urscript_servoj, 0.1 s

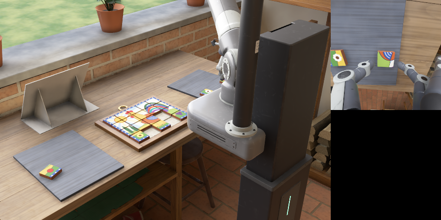R joints 30 60 -28 75 14 62 3, 513 -488 62, 0 0 -100, 9 -100 0, 61, tips 0 -43 176, 30 125 157, 0 41 178, -30 125 157. Torso joints 820. Base. Camera -649 971 906, 65 -58 -49, -67 -74 -2
servoj([0.5261, 1.0464, -0.4962, 1.3058, 0.2520, 1.0844, 0.0507])
rq_move(153)
set_thumb([0.000, -0.043, 0.176])
set_index([0.030, 0.125, 0.157])
set_middle([0.000, 0.041, 0.178])
set_ring([-0.030, 0.125, 0.157])
set_torso([0.820])
set_base([0.000, 0.000, 0.0000])

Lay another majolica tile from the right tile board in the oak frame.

servoj([0.5255, 1.0506, -0.5004, 1.3028, 0.2539, 1.0806, 0.0615])
rq_move(152)
set_thumb([0.000, -0.044, 0.176])
set_index([0.030, 0.124, 0.157])
set_base([0.000, 0.000, 0.0002])
